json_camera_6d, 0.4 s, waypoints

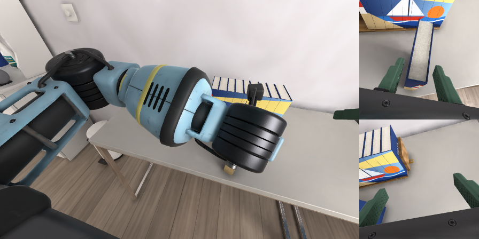R 425 2 293, 24 -1 97, 95 21 -23, 110. L 179 45 363, 44 11 89, 80 40 -45, 49. Base. Head 17 42. Camera 464, 0 -74 -67
{"right": {"position": [0.425, 0.002, 0.293], "rotation": [0.201, -0.978, -0.059, 0.951, 0.209, -0.229], "gripper": 0.110}, "left": {"position": [0.179, 0.045, 0.363], "rotation": [0.405, -0.910, -0.086, 0.800, 0.399, -0.448], "gripper": 0.049}, "base": [0.000, 0.000, 0.000], "head": [0.301, 0.738]}

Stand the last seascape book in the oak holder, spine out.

{"right": {"position": [0.425, 0.002, 0.293], "rotation": [0.201, -0.978, -0.059, 0.951, 0.209, -0.229], "gripper": 0.110}, "left": {"position": [0.183, 0.066, 0.388], "rotation": [0.407, -0.910, -0.073, 0.804, 0.396, -0.443], "gripper": 0.049}, "base": [0.000, 0.000, 0.000], "head": [0.304, 0.730]}
